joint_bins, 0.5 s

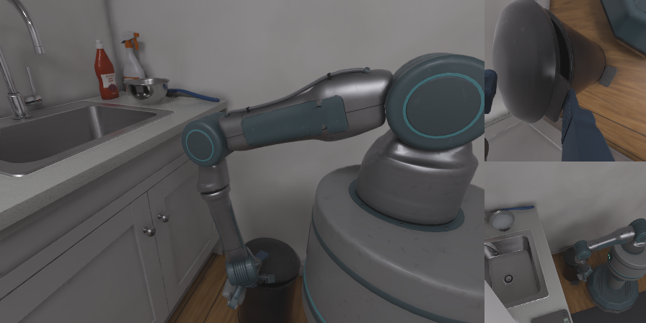R joints -20 102 95 59 -40 -51, 393 -16 382, 25 -48 -84, -24 81 -53, 90. Torso joints 159. Camera -36 451 1163, 65 -62 -43, -69 -73 1

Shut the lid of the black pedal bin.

126 139 111 137 131 120 254 128
